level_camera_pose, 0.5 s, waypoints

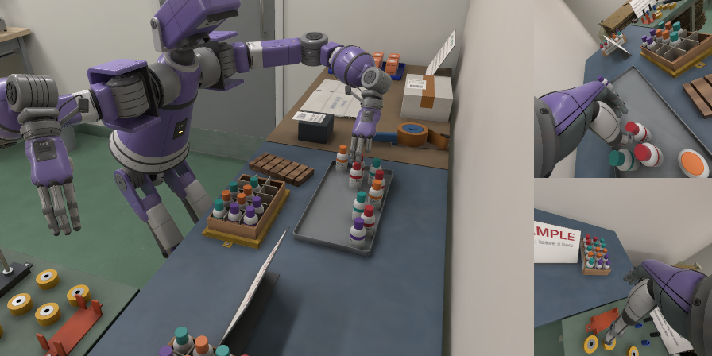R -379 467 647, 0 100 0, 40 0 -92, 96, tips 15 -12 123, 21 106 124, 4 106 125, -13 107 122. L 262 622 1116, 0 100 0, 36 0 93, 37, tips 15 -21 125, 23 -73 125, 7 -73 125, -10 -41 66. Base. Camera 741, -1 53 85, 100 2 0
R405617412500600500540500408096t500500500i500500500m500500500r500500500 L566656529500600500536500593037t500500500i500500500m500500500r500500500 B500500500

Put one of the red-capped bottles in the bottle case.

L565661529500600500536500593023t500492500i500508500m500508500
